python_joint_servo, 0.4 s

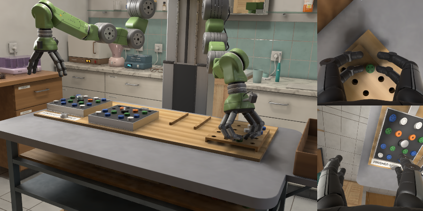R joints 19 21 66 26 119 149 -5, 581 -364 171, 0 0 -100, -26 97 0, 126, tips 18 -74 147, 18 74 147, -18 74 147, -18 -74 147. L joints 27 20 35 49 143 99 -101, 614 499 39, 26 27 -93, 72 -70 0, 28, tips 18 22 130, 18 -22 131, -18 -22 131, -18 22 131. Torso joints 699. Base. Camera 1613 719 390, -86 -45 -24, -47 88 3
right.servo_j([0.323, 0.374, 1.155, 0.447, 2.075, 2.602, -0.079])
right.gripper.move(0.126)
right.move_thumb(0.018, -0.074, 0.147)
right.move_index(0.018, 0.074, 0.147)
right.move_middle(-0.018, 0.074, 0.147)
right.move_ring(-0.018, -0.074, 0.147)
left.servo_j([0.467, 0.344, 0.607, 0.851, 2.492, 1.721, -1.768])
left.gripper.move(0.028)
left.move_thumb(0.018, 0.022, 0.130)
left.move_index(0.018, -0.022, 0.131)
left.move_middle(-0.018, -0.022, 0.131)
left.move_ring(-0.018, 0.022, 0.131)
torso.move(0.699)
base.move(0.000, 0.000, 0.000)

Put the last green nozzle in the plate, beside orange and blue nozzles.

left.servo_j([0.464, 0.339, 0.604, 0.854, 2.494, 1.715, -1.762])
left.gripper.move(0.018)
left.move_thumb(0.018, 0.017, 0.131)
left.move_index(0.018, -0.017, 0.131)
left.move_middle(-0.018, -0.017, 0.131)
left.move_ring(-0.018, 0.017, 0.131)
